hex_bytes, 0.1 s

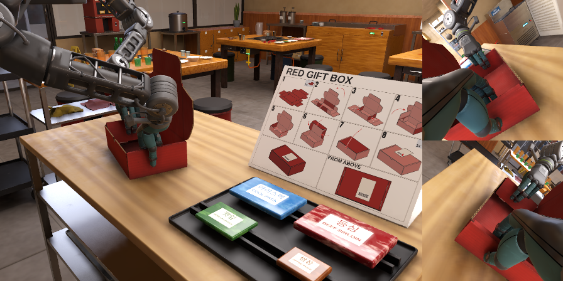R -161 401 869, 8 100 3, -49 2 87, 5, tips 17 38 124, 22 58 123, 6 58 123, -10 44 55. L -269 388 1085, 11 98 -15, -47 19 86, 31, tips 15 -28 123, 24 -74 126, 7 -74 125, -10 -41 61. Base. Camera 1262, 0 37 93, 100 1 0

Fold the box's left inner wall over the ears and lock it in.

7F88017CC8137E27EDFFF8008008008008008008008008008008008007FD7F57FB800800800D48800800800800800800800800800800800800800800800
